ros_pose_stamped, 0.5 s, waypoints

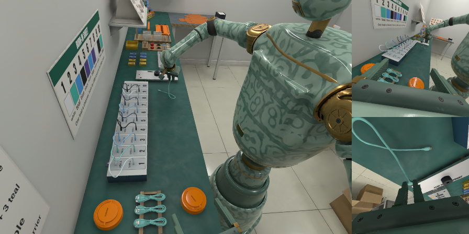R 351 -555 91, -19 -43 -88, 89 -45 2, 14. L 408 312 227, 22 -95 -20, -97 -23 -1, 110. Base. Camera 532 495 717, -17 -73 -66, -99 15 9
right_pose: {position: {x: 0.3510, y: -0.5551, z: 0.0912}, orientation: {x: 0.829, y: 0.504, z: -0.201, w: 0.137}}
right_gripper: {position: 0.0142}
left_pose: {position: {x: 0.4082, y: 0.3119, z: 0.2274}, orientation: {x: 0.606, y: -0.485, z: 0.496, w: 0.389}}
left_gripper: {position: 0.1100}
base: {forward: 0.0000, left: 0.0000, turn_left: 0.000}

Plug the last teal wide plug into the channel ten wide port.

right_pose: {position: {x: 0.4132, y: -0.5091, z: 0.1773}, orientation: {x: 0.767, y: 0.632, z: 0.035, w: 0.110}}
right_gripper: {position: 0.0000}
left_pose: {position: {x: 0.4083, y: 0.3122, z: 0.2273}, orientation: {x: 0.606, y: -0.485, z: 0.496, w: 0.389}}
